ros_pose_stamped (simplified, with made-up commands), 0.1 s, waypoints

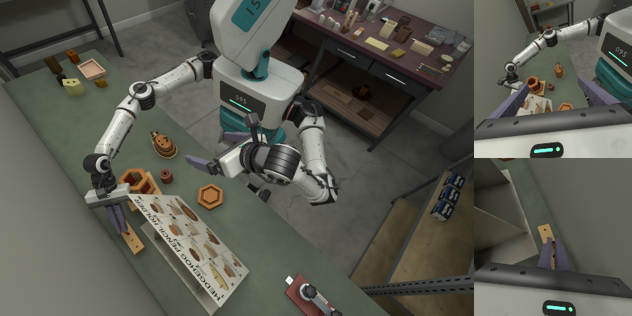R 733 -101 940, 37 44 -82, 77 -64 0, 8. L 435 79 1266, -11 -79 -60, -97 21 -10, 128. Base. Camera 717 319 1789, -48 -26 -84, -56 82 7
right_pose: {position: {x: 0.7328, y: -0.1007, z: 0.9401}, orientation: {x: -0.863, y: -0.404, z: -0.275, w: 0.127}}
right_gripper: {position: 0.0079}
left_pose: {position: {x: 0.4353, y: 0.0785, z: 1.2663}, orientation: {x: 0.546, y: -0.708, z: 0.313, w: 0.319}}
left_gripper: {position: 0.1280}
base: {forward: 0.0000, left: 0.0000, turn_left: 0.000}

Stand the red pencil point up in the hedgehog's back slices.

right_pose: {position: {x: 0.7294, y: -0.1021, z: 0.9702}, orientation: {x: -0.862, y: -0.405, z: -0.276, w: 0.128}}
right_gripper: {position: 0.0000}
left_pose: {position: {x: 0.4349, y: 0.0776, z: 1.2664}, orientation: {x: 0.545, y: -0.708, z: 0.311, w: 0.324}}
